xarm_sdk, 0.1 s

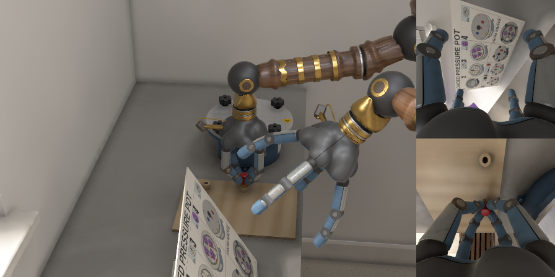R 560 -264 54, 0 0 -100, -86 -50 0, 15, tips 0 -17 178, 17 0 178, 0 17 178, -17 0 178. L 556 150 291, 64 -9 -76, -54 -76 -36, 195, tips 0 110 179, 110 0 179, 0 -110 179, -110 0 179. Base. Camera 810 1203 1078, -9 -85 -52, -99 12 -2
right.set_servo_cartesian([560.1, -263.7, 54.4, 179.9, 0.0, -59.8])
right.set_gripper_position(64)
right.move_thumb(0.0, -17.0, 177.9)
right.move_index(17.0, -0.4, 178.0)
right.move_middle(0.3, 17.2, 177.9)
right.move_ring(-17.3, 0.3, 178.3)
left.set_servo_cartesian([556.2, 149.9, 291.2, -154.5, -32.2, -49.8])
left.set_gripper_position(850)
left.move_thumb(0.0, 109.7, 178.8)
left.move_index(109.8, 0.0, 178.8)
left.move_middle(0.0, -109.8, 178.8)
left.move_ring(-109.8, 0.0, 178.8)
base.move(0.0, 0.0, 0.0)

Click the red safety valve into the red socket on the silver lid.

right.set_servo_cartesian([559.9, -263.9, 78.7, 179.9, 0.0, -59.7])
right.set_gripper_position(0)
right.move_thumb(0.0, 6.6, 163.1)
right.move_index(-15.8, 0.6, 154.3)
right.move_middle(0.3, -17.6, 154.1)
right.move_ring(17.4, 0.2, 153.6)
left.set_servo_cartesian([556.0, 150.2, 291.3, -154.4, -32.2, -49.8])
left.move_ring(-109.9, 0.0, 178.8)
base.move(0.0, 0.1, 0.0)
